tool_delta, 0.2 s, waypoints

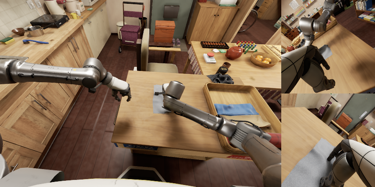R 160 622 478, 0 100 2, 7 -2 100, 33, tips 13 17 134, 16 84 135, 7 47 80, -11 44 71. L -96 516 376, 0 100 0, -100 0 0, 18, tips 15 -27 134, 16 -75 136, 7 -46 80, -11 -44 71. Base. Camera 639, 0 78 63, 100 0 0

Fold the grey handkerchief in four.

R500500502501500500492t501505500i500495500m500500499r500500499 L500500500500500501499t500500500i500500500m500500500r500500500 B500501500
